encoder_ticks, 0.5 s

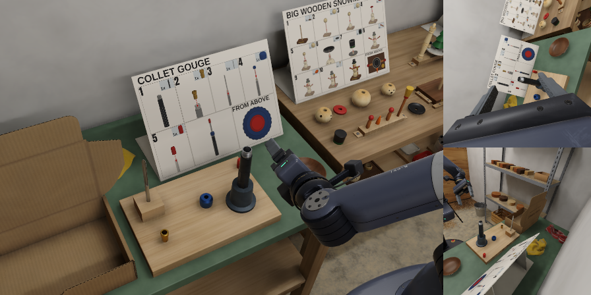R joints -63 11 120 -78 64 -8, 380 199 323, 88 -21 -42, -46 -59 -66, 90. Torso joints 540. Camera -105 562 959, 63 -29 -72, -37 -93 4
1328,2169,3412,1160,2780,1958,90,540

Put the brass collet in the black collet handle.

1340,2313,3303,1205,2631,2373,44,540
